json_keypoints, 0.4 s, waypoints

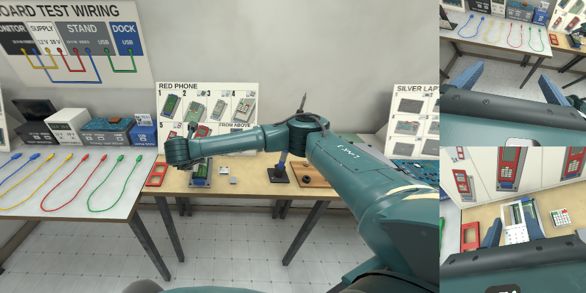R 578 -120 76, 65 -28 -70, -40 -91 -1, 45. L 299 494 213, 79 -36 -49, -43 -90 -4, 110. Base. Head -22 38. Camera 109 -33 486, 73 -30 -61, -38 -93 0
{"right": {"points": [499.6, -85.6, 160.5, 590.8, -90.1, 76.2, 564.6, -149.1, 75.8]}, "left": {"points": [203.5, 536.7, 272.2, 270.6, 435.4, 210.0, 326.7, 552.6, 215.6]}, "base": [0.0, 0.0, 0.000], "head": [-0.388, 0.660]}

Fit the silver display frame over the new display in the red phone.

{"right": {"points": [491.6, -110.9, 144.7, 580.5, -120.3, 60.2, 558.2, -170.2, 60.0]}, "left": {"points": [203.6, 536.7, 272.1, 270.7, 435.6, 209.8, 326.7, 552.8, 215.5]}, "base": [-0.2, -0.1, 0.000]}
